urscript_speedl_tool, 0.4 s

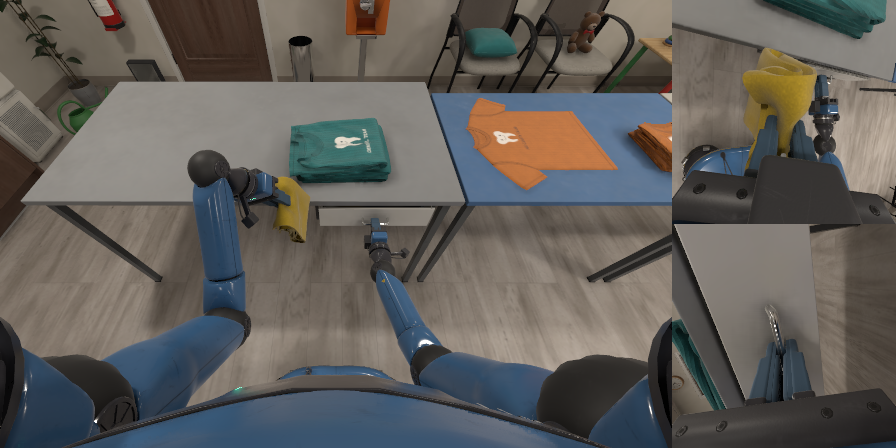R 140 810 549, 0 24 97, 0 97 -24, 8. L -142 563 451, 46 83 32, 89 -46 -8, 17. Base. Head 0 56. Camera 1505, 0 83 56, 100 0 0

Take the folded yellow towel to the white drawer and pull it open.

speedl(in_tool([0.000, 0.019, -0.079, 0.00, 0.00, 0.00]), a=5) # right
rq_move(247) # right
speedl(in_tool([0.008, 0.009, -0.006, 0.00, 0.04, 0.02]), a=5) # left
rq_move(228) # left
set_base([-0.001, 0.000, 0.000])
set_head([0.00, 0.00])
